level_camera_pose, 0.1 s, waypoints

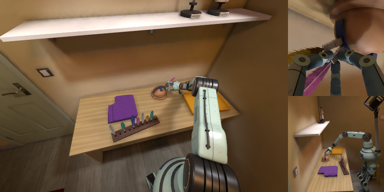R 225 726 763, -67 49 56, -73 -28 -62, 9, tips 0 -14 146, 10 5 146, -11 6 146. Base. Camera 834, 0 76 66, 100 0 0
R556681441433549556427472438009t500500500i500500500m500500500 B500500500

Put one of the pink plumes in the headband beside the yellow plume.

R556682441434549557426472439000t500503498i499499499m503497498
